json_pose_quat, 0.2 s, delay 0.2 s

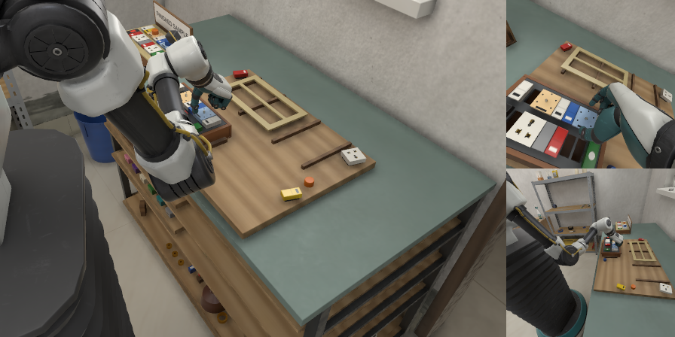R 478 -426 97, 21 21 -95, 33 -94 -13, 32, tips 15 15 124, 15 79 125, 6 44 70, -10 40 62, -21 39 56. Base. Camera -459 -249 743, 70 -24 -67, -28 -96 4
{"arm": {"position": [0.478, -0.426, 0.097], "rotation": [0.088, -0.976, -0.156, -0.122], "gripper": 0.032, "thumb": [0.015, 0.015, 0.124], "index": [0.015, 0.079, 0.125], "middle": [0.006, 0.044, 0.070], "ring": [-0.010, 0.040, 0.062], "little": [-0.021, 0.039, 0.056]}, "base": [0.000, 0.000, 0.000]}

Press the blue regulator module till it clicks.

{"arm": {"position": [0.484, -0.447, 0.105], "rotation": [0.025, -0.984, -0.154, -0.089], "gripper": 0.031, "middle": [0.006, 0.044, 0.074], "ring": [-0.010, 0.040, 0.064], "little": [-0.021, 0.039, 0.060]}}
